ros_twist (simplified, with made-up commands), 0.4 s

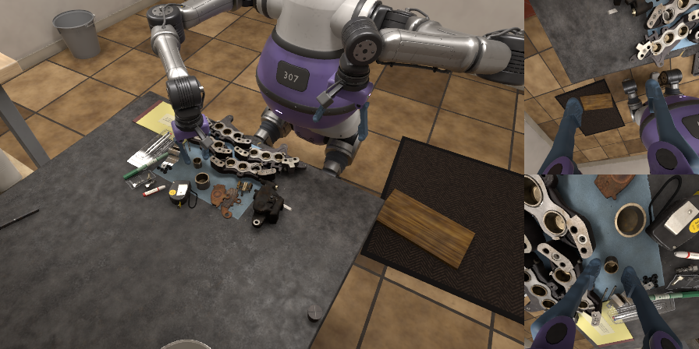R 583 -62 44, 0 0 -100, 81 -58 0, 34. L 423 265 199, 0 0 -100, 0 -100 0, 100. Camera 1040 436 740, -55 -34 -76, -54 84 2

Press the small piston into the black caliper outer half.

right_twist: {linear: {x: 0.000, y: 0.000, z: -0.037}, angular: {x: 0.00, y: 0.00, z: 0.02}}
right_gripper: {position: 0.034}
left_twist: {linear: {x: 0.000, y: 0.000, z: 0.000}, angular: {x: 0.00, y: 0.00, z: 0.00}}
left_gripper: {position: 0.100}
